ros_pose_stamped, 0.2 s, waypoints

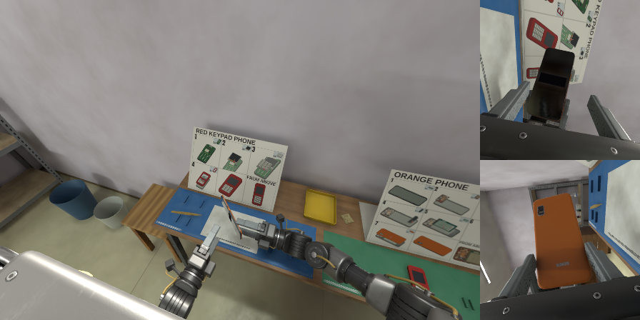R 444 133 119, -2 100 4, 13 4 -99, 74. L 377 195 141, 100 -9 -3, 2 -10 99, 88. Camera 127 26 775, 68 23 -70, 32 -95 0
right_pose: {position: {x: 0.4437, y: 0.1333, z: 0.1187}, orientation: {x: -0.692, y: -0.050, z: -0.041, w: 0.719}}
right_gripper: {position: 0.0739}
left_pose: {position: {x: 0.3765, y: 0.1949, z: 0.1409}, orientation: {x: 0.554, y: 0.458, z: 0.492, w: 0.491}}
left_gripper: {position: 0.0877}

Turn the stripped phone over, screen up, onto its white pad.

right_pose: {position: {x: 0.4409, y: 0.1336, z: 0.1226}, orientation: {x: -0.701, y: -0.015, z: -0.010, w: 0.712}}
right_gripper: {position: 0.0639}
left_pose: {position: {x: 0.4023, y: 0.1905, z: 0.1279}, orientation: {x: 0.514, y: 0.489, z: 0.498, w: 0.498}}
